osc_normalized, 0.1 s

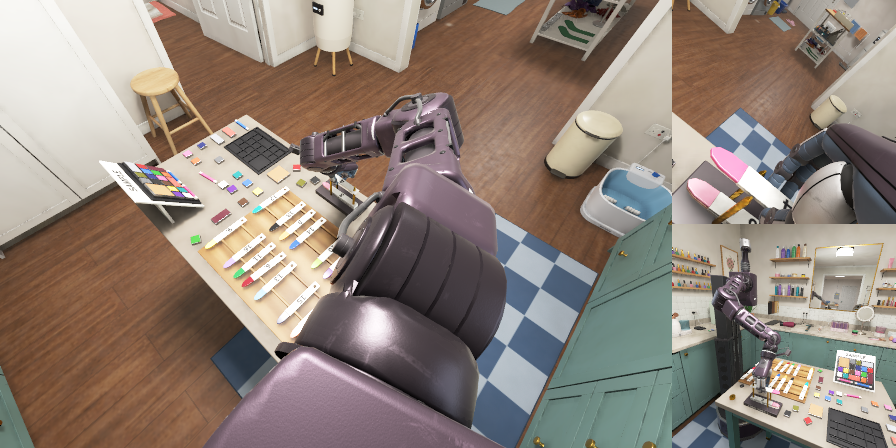R 322 -583 86, 4 -3 -100, -30 -95 2, 14, tips 13 26 104, 20 52 105, 5 52 106, -9 36 47, -19 35 42. Base. Head -64 56. Camera 82 -67 706, 24 -50 -83, -90 -44 0

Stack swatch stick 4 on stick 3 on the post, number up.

[-0.001, 0.000, -0.050, 0.000, 0.000, 0.000, 0.99, 0.000, 0.000, 0.000, 0.000, 0.000, 0.000, 0.000, 0.000, 0.000, 0.000, 0.000, 0.000, 0.000, 0.000, 0.000, 0.000, 0.000, 0.000, 0.000, 0.000]
